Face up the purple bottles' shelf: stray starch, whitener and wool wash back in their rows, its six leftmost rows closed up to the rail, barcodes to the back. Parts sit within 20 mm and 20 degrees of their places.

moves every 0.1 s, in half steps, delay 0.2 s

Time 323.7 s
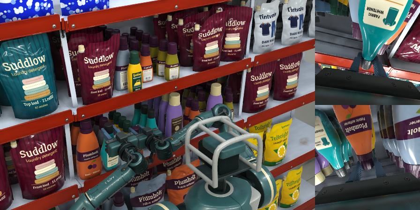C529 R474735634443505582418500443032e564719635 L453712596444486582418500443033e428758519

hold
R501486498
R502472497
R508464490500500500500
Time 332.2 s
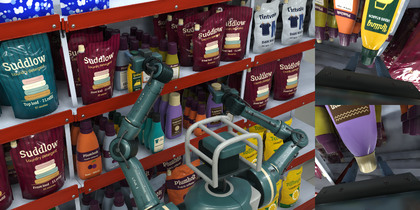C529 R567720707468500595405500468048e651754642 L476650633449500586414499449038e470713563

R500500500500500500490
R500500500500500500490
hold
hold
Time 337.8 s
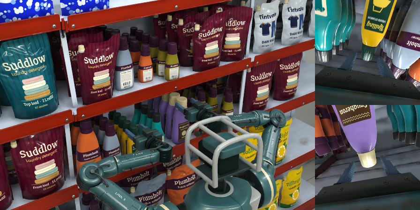C529 R531720664446499584416500446074e629733649 L476732627443500582418500443062e441730543

R605474533498508499500 L427462414500494500500e466528380
R610472540500508500500 L415460414500494500500e470544372
R602474538500506500500 L412460415500494500500e480554370
R586478531500506500500 L410460414500492500500e491560376
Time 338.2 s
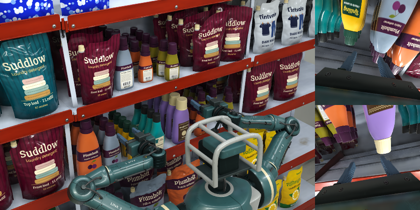C529 R551715668450500586414500450074e647744642 L464725609440500580420500440062e434735519

R559486521 L412460415500492500500
R535492515500504500500 L416462417501494498500
R517496507 L426466427501494498500
L439472441
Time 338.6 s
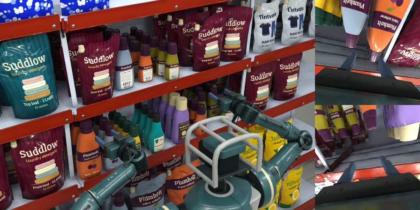C529 R567711674452500588412500452074e655753638 L445716591436500577423500436062e434749495

L460480462
L477488476500498500500
L488496489
hold
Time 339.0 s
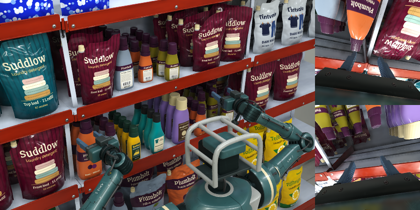C529 R568710674453500588412500453074e655753638 L433711580434500575425500434062e436755487

hold
hold
hold
hold
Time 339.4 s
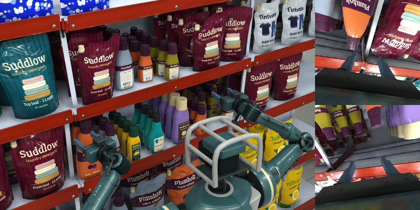C529 R568711674453500588412500453074e655753638 L432711579434500575425500434062e436755487

hold
hold
hold
hold
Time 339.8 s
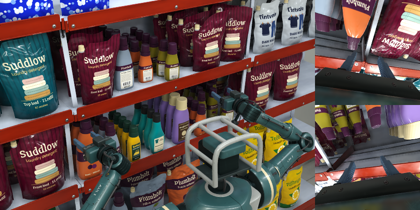C529 R568711674453500588412500453074e655753638 L433711579433500575425500433062e436755487

hold
hold
hold
hold
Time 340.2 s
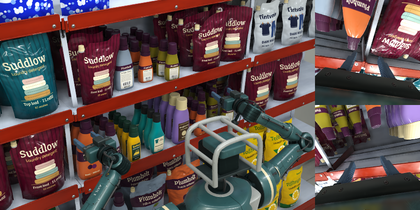C529 R568711674453500588412500453074e655753638 L433711579433500575425500433062e436755487

done
